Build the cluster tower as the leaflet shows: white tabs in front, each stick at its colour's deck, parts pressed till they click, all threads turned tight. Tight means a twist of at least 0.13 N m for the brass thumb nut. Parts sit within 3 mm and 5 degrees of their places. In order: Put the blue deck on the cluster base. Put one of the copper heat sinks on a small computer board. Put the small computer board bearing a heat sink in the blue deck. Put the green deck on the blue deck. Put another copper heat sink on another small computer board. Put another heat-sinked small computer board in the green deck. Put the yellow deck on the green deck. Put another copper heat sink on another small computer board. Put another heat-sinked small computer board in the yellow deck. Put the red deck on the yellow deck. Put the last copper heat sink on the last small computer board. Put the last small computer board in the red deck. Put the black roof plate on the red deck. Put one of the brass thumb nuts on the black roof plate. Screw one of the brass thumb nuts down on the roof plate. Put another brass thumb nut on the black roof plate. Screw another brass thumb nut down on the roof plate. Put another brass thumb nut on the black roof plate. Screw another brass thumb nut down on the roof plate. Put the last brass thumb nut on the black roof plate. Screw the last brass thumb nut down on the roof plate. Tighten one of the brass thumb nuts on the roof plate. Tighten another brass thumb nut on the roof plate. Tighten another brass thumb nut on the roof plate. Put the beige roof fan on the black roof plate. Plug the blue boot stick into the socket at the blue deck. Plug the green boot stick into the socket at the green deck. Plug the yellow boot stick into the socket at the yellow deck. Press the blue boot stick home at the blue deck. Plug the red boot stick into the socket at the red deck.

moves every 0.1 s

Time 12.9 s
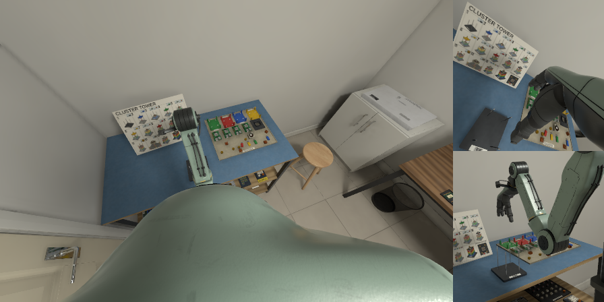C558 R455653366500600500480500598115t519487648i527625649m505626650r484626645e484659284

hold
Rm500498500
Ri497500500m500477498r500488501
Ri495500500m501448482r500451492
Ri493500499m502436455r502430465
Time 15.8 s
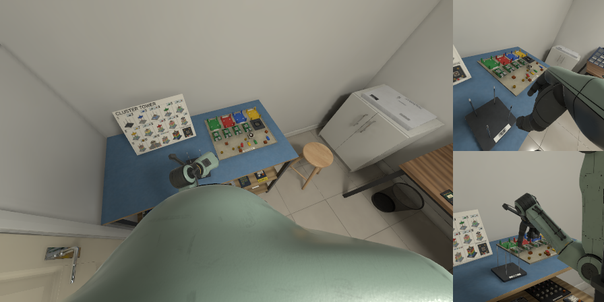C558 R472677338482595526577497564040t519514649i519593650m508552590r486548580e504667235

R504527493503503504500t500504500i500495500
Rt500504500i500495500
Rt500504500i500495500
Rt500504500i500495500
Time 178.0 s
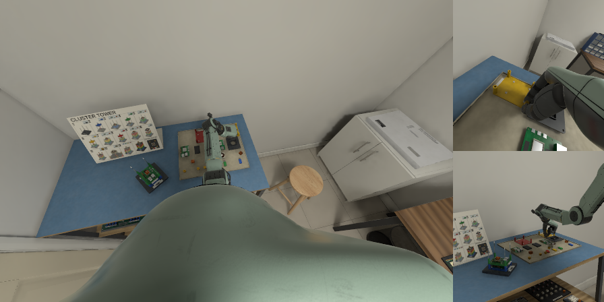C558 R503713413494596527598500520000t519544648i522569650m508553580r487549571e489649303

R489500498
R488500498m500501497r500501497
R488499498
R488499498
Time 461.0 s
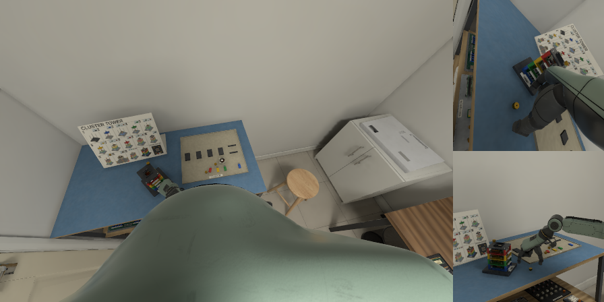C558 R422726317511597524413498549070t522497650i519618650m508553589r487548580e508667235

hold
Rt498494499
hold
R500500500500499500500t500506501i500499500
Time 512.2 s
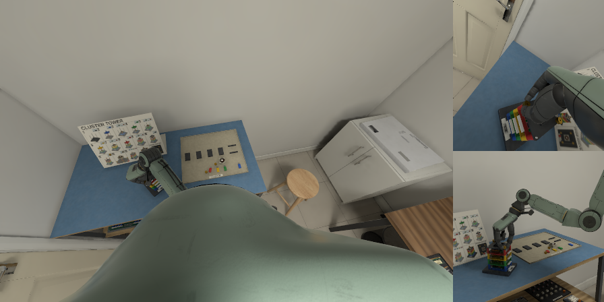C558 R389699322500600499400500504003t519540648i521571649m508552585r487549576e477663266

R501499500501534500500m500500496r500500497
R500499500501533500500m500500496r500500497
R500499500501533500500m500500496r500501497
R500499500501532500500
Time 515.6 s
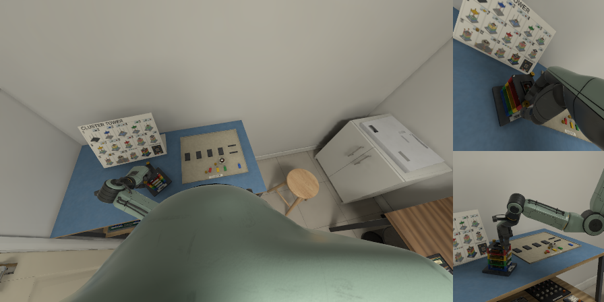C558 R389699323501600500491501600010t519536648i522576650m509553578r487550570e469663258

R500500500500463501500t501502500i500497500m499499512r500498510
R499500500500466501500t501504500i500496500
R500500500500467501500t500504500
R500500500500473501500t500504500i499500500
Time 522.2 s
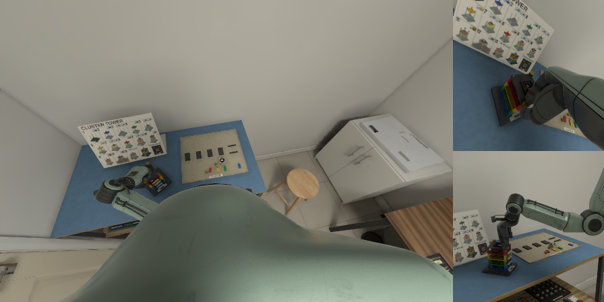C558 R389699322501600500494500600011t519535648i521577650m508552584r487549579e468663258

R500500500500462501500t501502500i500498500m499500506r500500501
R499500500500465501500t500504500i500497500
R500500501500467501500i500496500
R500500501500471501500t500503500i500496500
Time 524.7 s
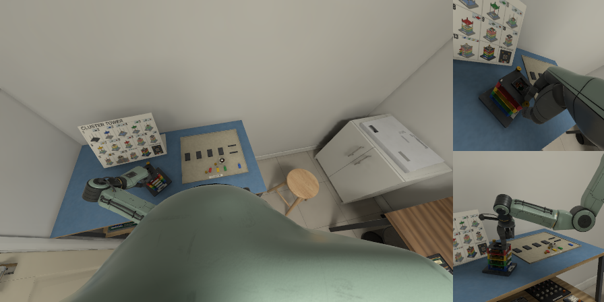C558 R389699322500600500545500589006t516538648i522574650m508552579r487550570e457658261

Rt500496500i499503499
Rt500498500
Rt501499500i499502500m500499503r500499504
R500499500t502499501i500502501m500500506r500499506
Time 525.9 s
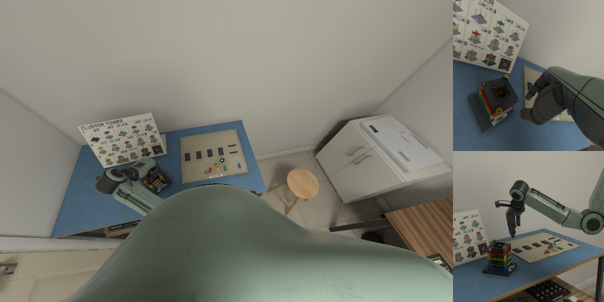C558 R402686328500600500522500598012t519534649i521578650m508551588r487548579e469663260

R536509515500482500500
R536513515501482500500
R536517514501481500500
R537520514501481500500
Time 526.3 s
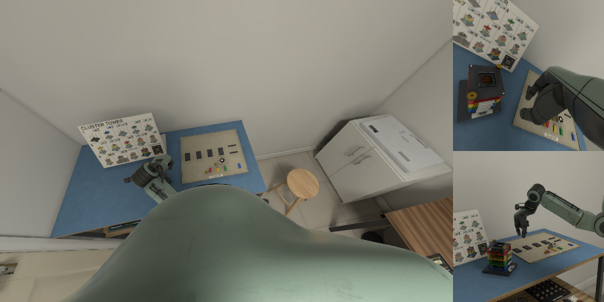C558 R420692335500600499489501599012t519534649i521578650m508552589r487548580e486667254

R537522515501482500500
R537523515501482500500
R537524515500481500500
R537524515500481500500
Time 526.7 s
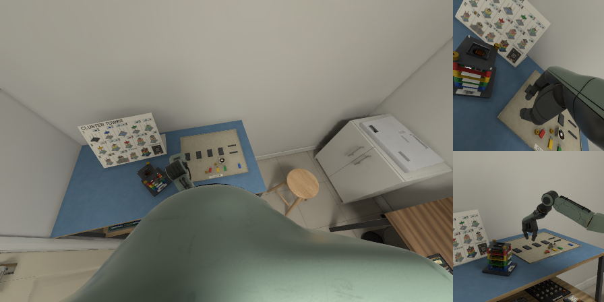C558 R436703342500600499461501592012t519534649i521578650m508552589r487548580e496668247

R536523515501482500500
R535523515501483500500
R535523514500483500500
R536523514500482500500
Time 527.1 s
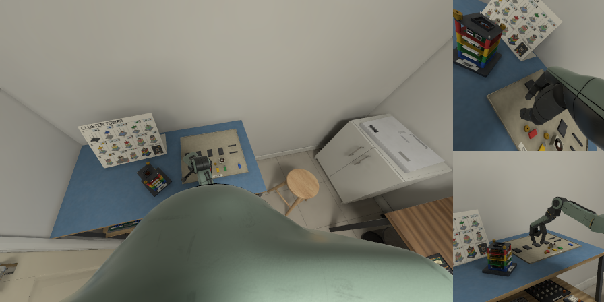C558 R451713348500600499438500578012t519534649i521578650m508552589r487548580e497668246

R536523515501482500500
R535523515501482499500
R532520513500483499500
R526516511500487499500
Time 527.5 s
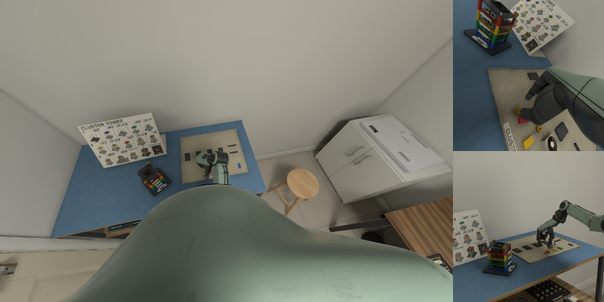C558 R466722354500600500419500559012t519534649i521578650m508552589r487548580e497667253

R515509506500493499500
hold
hold
hold
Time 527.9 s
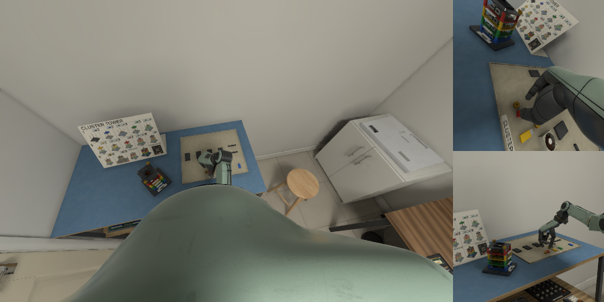C558 R468724355500600500417500556012t519534649i521578650m508552589r487548580e497667257

hold
hold
hold
R497507496
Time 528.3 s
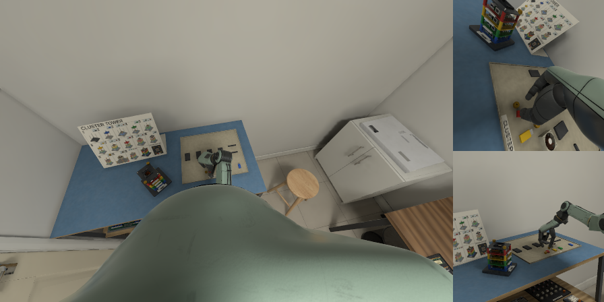C558 R468724355500600500417500556012t519534649i521578650m508552589r487548580e497667256

R494514492
R495516492
R497513495
R499512497
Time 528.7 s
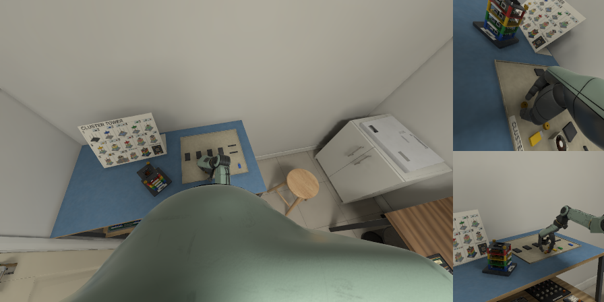C558 R466730352500600500417501556012t519534649i521578650m508552589r487548580e497667254

R500511499
R500507500
hold
Ri499500500
Rt500502500i499498500
Rt500505500i500495500
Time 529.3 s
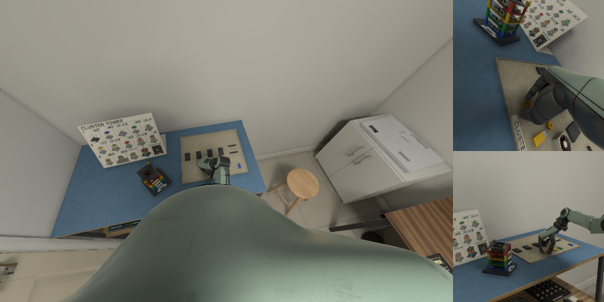C558 R466733352500600500417500556012t519535649i520578650m508552589r487548580e497667254

Ri501494500
Rt500505500i501494500
Rt500505500i501494500
Rt500502499i500497499
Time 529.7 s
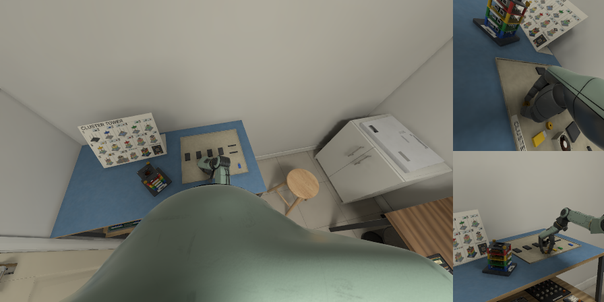C558 R466733352500600500417500556004t519539649i521573651m508552589r487548580e497667254

Rt501506498i501493497m500500498r500500499
Rt502511497i502488496m500499496r500500496
Rt502513496i502488496
Ri502488496m500500496r500500496
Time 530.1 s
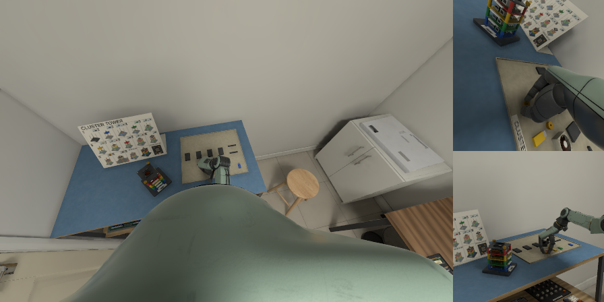C558 R466733352500600500417500556003t519540649i521571650m508552587r487548577e497667254

Rt501513496m500500496r500500497
Rm500500496r500500497
Rm500500496r500501497
R500497500
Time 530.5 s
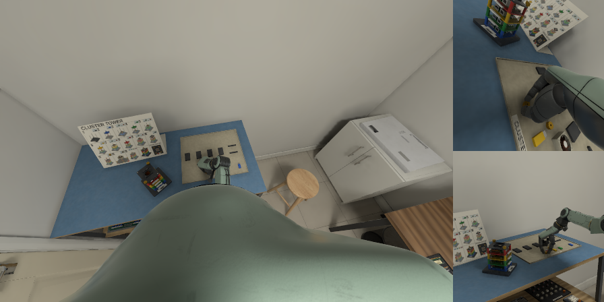C558 R466733352500600500417500556002t519540648i521571650m508552581r487549572e497667254

R499486499m500500496r500501497
R496475496500499500500
R483468493m500501497r500501497
R470467491500498500500
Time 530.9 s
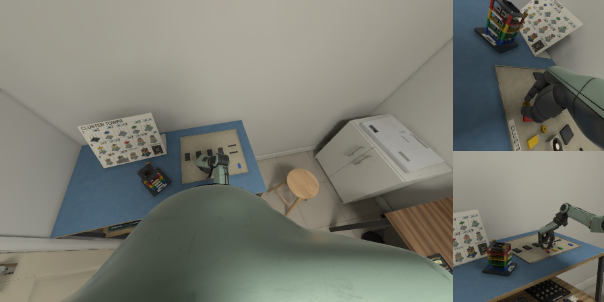C558 R463723350500600500417500556003t519540648i521571650m508552577r487550569e497667252

R461468490500498500500
R457470489500498500500m500501499r500501499
R455470489499497501500
R455470489499497501500
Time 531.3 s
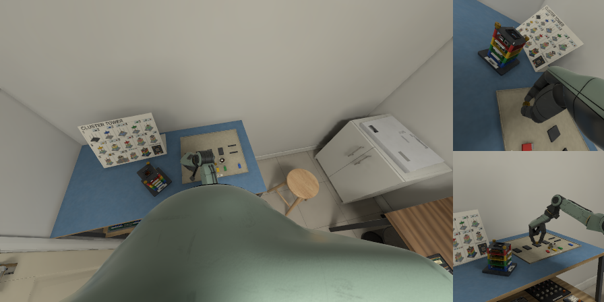C558 R445709346501600500415500553003t519540648i521571650m508554576r487551567e495667252

R456470489499497501500
R456470489500495501500
R455472489500492501500
R456474489499489501500
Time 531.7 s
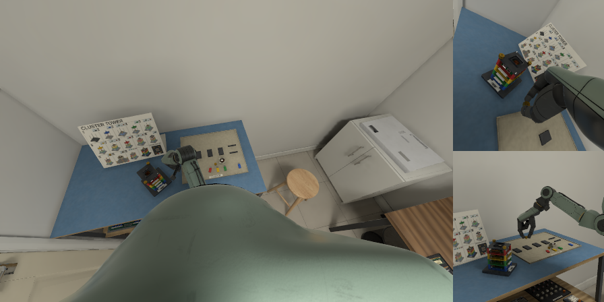C558 R425696341501600501411500546003t519540648i521571650m508554576r487551567e491667258

R463479491499485500500
R471486494500482500500
R478492495499481501500t503512496
R483496496499481501500
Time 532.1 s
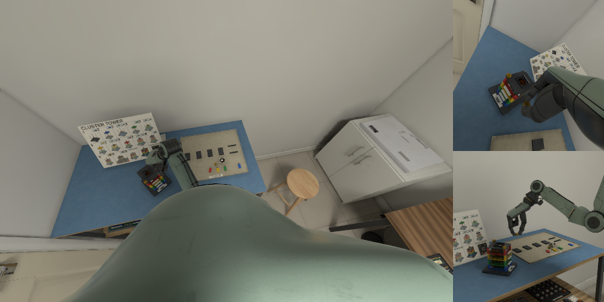C558 R411690337501600500402501522003t519540648i521571650m508554576r487551567e484664267

R488498497500481501500
R491500498500481501500
R493502499499481500500
R494503499499482500500
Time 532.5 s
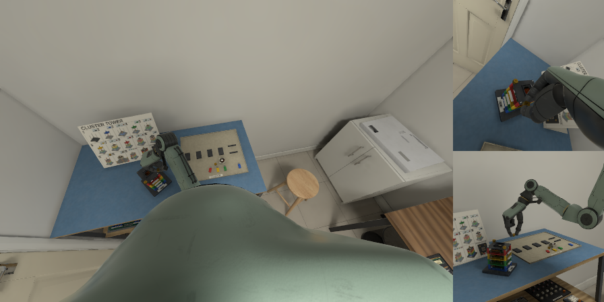C558 R407690336500600501400500496004t520540648i521571650m508554576r487551567e479661275

R494503499500482500500
R494503499500481500500
R494503498499481500500
R494504498499482500500
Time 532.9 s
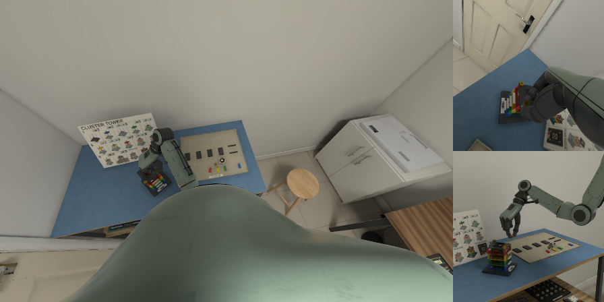C558 R404691335501600500406501465004t520540648i521571650m508554576r487551567e474658281

R495508499500484500500
R496511499500488500500
R498508499500493500500
hold
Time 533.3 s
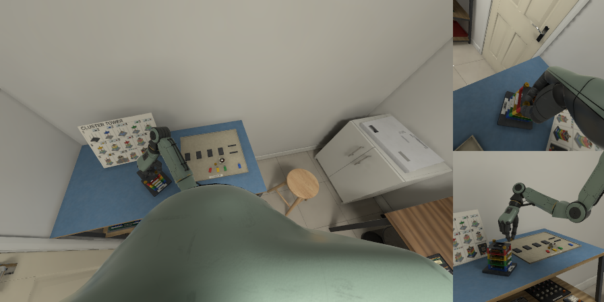C558 R402695335501600500415501448004t520540648i521571650m508554576r487551567e471656285

hold
hold
R500500500
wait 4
R501502501503497500500
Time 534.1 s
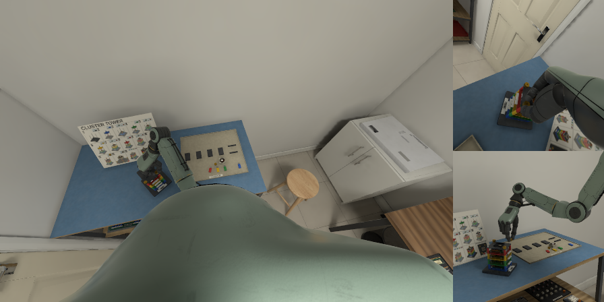C558 R402695335500600500415501448004t520540648i521571650m508554576r487551567e471656285

R501505502505494499500
R500506502504495499500
R500505501
R500504500
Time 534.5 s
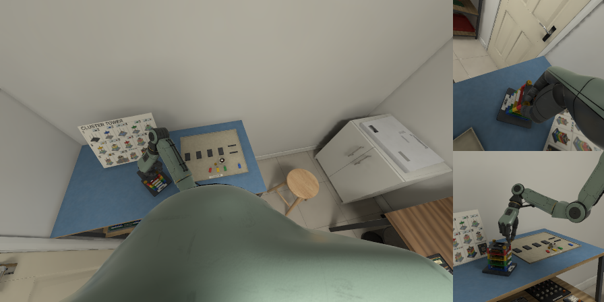C558 R403697336501600506418504443004t520540648i521571650m508554576r487551567e471656285

R500504500
Rt501512497
hold
R500502501
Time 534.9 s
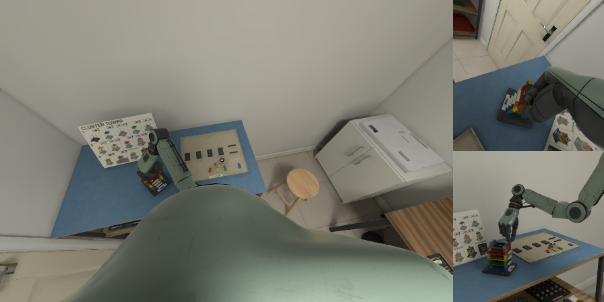C558 R402698336501600506418504443004t520540648i522571650m508554576r487551567e470656285

hold
hold
R500497500
R500492500
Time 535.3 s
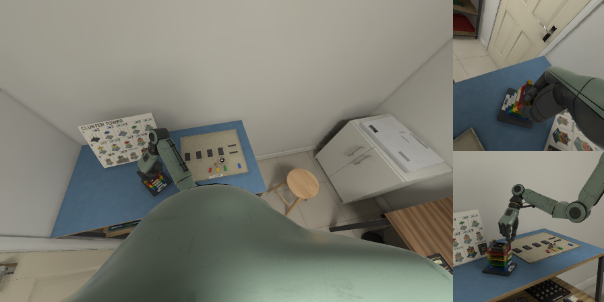C558 R402697336501600506418504443004t520539648i522571650m508554576r487551567e471656285

R500493501
hold
R500499500
hold
hold
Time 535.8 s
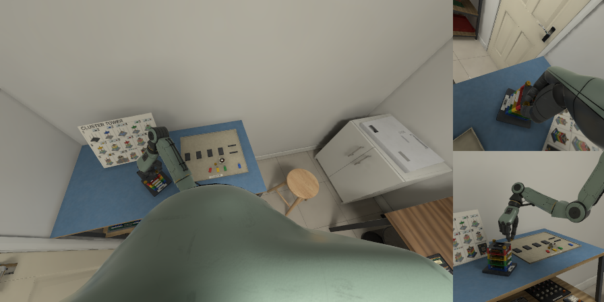C558 R403695336501600506418504443004t520539648i522571650m508554576r487551567e471656285

hold
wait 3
R500503500499499498500
R499506500498498496500
R499507500
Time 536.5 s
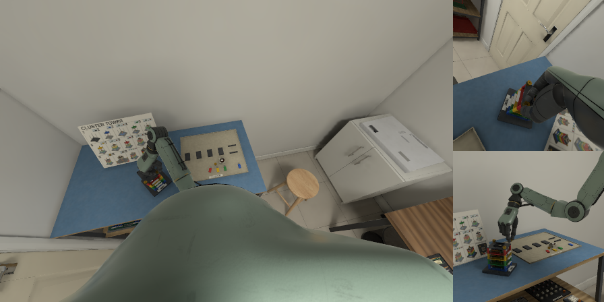C558 R402697336504600504419506441004t520539648i522571650m508554576r487551567e469655286

R500506500
hold
hold
R500497501
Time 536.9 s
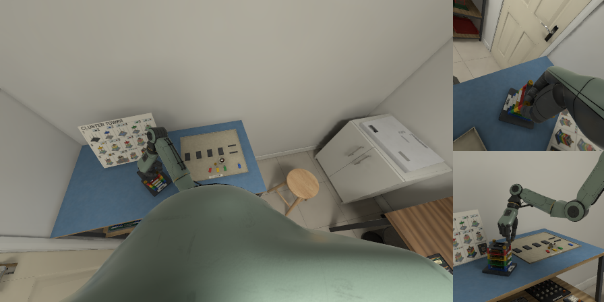C558 R402698336504600504419506441004t520539648i522571650m508554576r487551567e469655287

R499492501
R499493501t501514496
hold
hold
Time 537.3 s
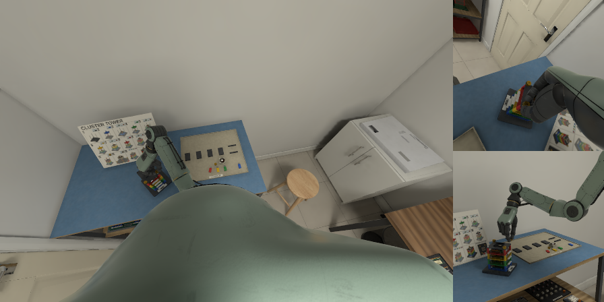C558 R402696336505600504419506441004t519540648i522571650m508554576r487551567e469654286

hold
hold
R500500500
hold
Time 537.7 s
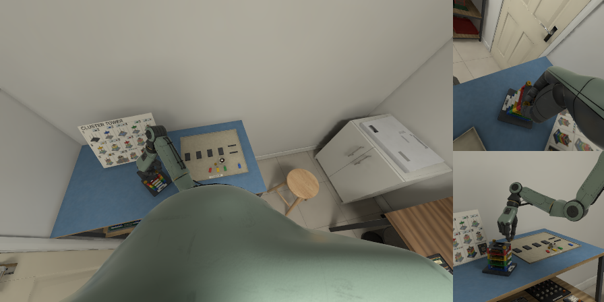C558 R402696336505600504419506441004t519540648i522571650m508554576r487551567e469654287

hold
hold
R501503500499500501500
R501506501498501502500
R500506501499501502500
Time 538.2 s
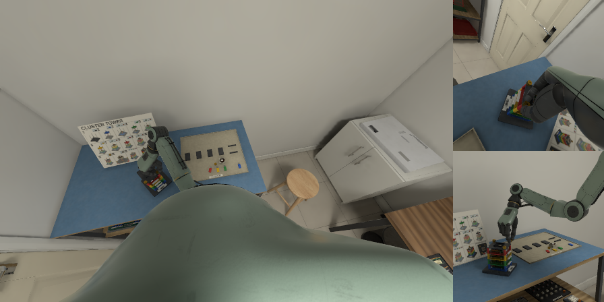C558 R403697336503600502419504442004t519540648i522571650m508554576r487551567e470654287

R500505500
hold
hold
hold
